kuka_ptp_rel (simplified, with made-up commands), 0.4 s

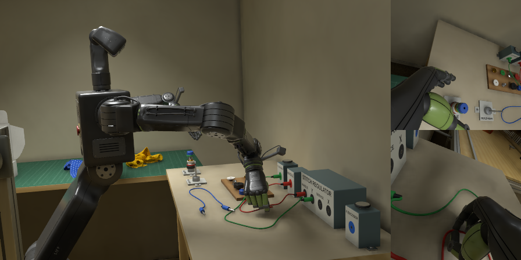R joints 89 39 -117 88 -106 98 -4, 482 -336 6, 19 -10 -98, -50 -87 -1, 0, tips 18 36 106, 20 49 107, 7 45 63, -10 43 56, -22 42 51. L joints 56 82 -53 88 127 -69 30, 444 367 193, -24 -83 -51, -88 -3 47, 96, tips 15 12 123, 21 -106 124, 4 -106 125, -13 -107 122, -28 -104 102. Torso joints 434. Base. Camera -111 -1498 471, 30 94 -14, 95 -31 -5

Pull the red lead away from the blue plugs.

R: GRIP(11.1)
R: SET_thumb({thumb_x -1.3, thumb_y -15.8, thumb_z 4.6})
R: SET_index({index_x -4.0, index_y 25.5, index_z 5.8})
R: SET_middle({middle_x 0.0, middle_y -0.2, middle_z 7.0})
R: SET_ring({ring_x 0.3, ring_y -2.5, ring_z 7.5})
R: SET_little({little_x -0.2, little_y -2.6, little_z 5.5})
